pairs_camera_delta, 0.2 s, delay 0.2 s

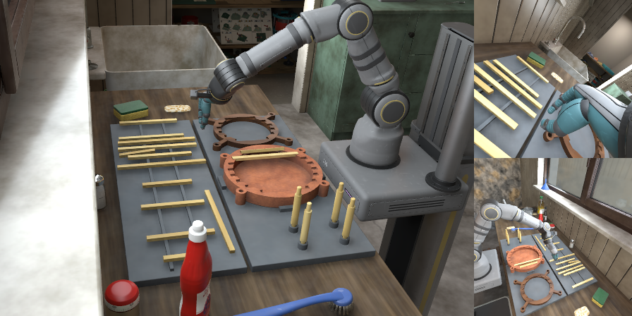R -94 -95 1451, -22 84 49, -24 -54 81, 7, tips 13 26 104, 13 53 105, 5 37 62. Base. Camera 779, 6 -86 -51

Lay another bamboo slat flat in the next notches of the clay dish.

position x=-99 y=-2 z=+30 rotation rx=-1.3 ry=-0.5 rz=-0.3 grip=-1 thumb thumb_x=+0 thumb_y=+0 thumb_z=+0 index index_x=+0 index_y=+0 index_z=+0 middle middle_x=+0 middle_y=+0 middle_z=+0 | base forward=+0 left=+0 turn_left=+0.0
